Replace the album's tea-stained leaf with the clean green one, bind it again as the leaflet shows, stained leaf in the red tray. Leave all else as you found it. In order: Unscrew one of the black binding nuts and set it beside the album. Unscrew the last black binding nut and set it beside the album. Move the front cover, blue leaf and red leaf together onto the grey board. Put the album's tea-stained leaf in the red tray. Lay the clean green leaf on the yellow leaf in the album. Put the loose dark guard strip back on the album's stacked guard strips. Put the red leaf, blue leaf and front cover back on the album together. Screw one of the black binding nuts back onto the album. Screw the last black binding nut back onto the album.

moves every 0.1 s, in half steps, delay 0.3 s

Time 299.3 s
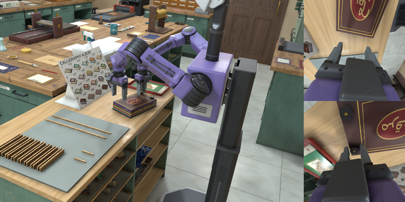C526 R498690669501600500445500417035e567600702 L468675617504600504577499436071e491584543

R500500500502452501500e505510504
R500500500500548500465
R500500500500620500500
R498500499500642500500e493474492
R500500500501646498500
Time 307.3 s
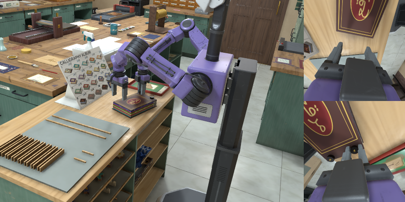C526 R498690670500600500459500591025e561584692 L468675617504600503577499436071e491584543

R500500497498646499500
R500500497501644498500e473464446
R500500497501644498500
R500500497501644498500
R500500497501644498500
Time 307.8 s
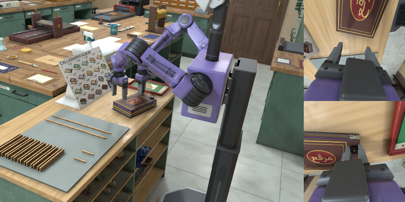C526 R498690670500600500564500577025e555575681 L468675617504600503577499436071e491584543

R500500497501644498500e472476435
R500500497501644498500
R500500497500644497500
R500500497500636497500
R500500497501596498500
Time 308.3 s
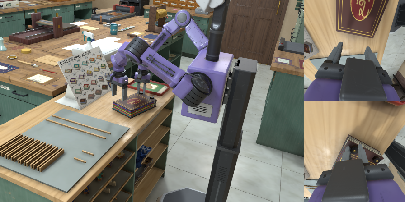C526 R498690670500600500599500488025e550569670 L468675617504600503577499436071e491584543

R500500497501548498500
hold
hold
hold
R500500497500454500510e512504527
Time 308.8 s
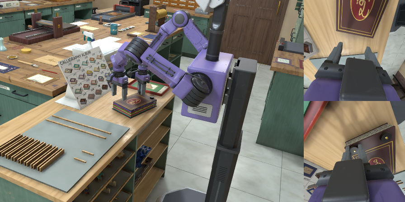C526 R498690670500600500556500417025e546567658 L468675617504600503577499436071e491584543

R500500497499408502500
R501500498499372502500
R502500501499364502500
R502500501500364500500e523518561
R500500500500364500500
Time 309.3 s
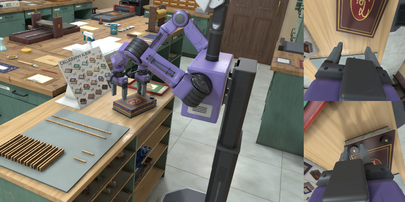C526 R498690669500600500572500431035e547568662 L467675617504600504577500436071e491584543

R500498500500366500500
R500500500500366500500e528530562
R500500500499366502500
R500500500499366502500
R499500502499366502500e527538554
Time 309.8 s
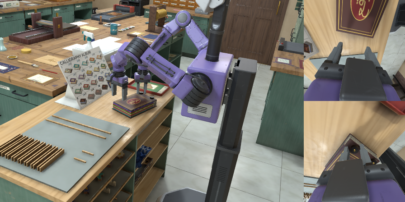C526 R498690669500600500596500527035e552571675 L468675617504600504577500436071e491584543

R500500500502366501500
R500500500502366501500e525542547
R500498500502366501500
R500500500500366500500
R500500500500366500500e519544535
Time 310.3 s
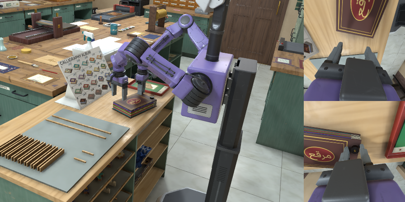C526 R498690670500600500526500596035e558579687 L468675617504600504577500436071e491584543

R500500500500366500500
R500500500499366502500
R502500501499366502500
R501500498500366500500e516536522
R500498500502366501500
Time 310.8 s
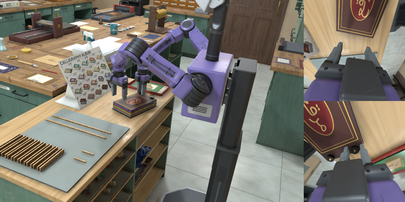C526 R498690669500600500431500572035e563589696 L468675617504600504577500436071e491584543

R500500500502366501500
R500500500499366502500
R500500500500380500500e510528513
R500498500500456500500
R500500500500544500483
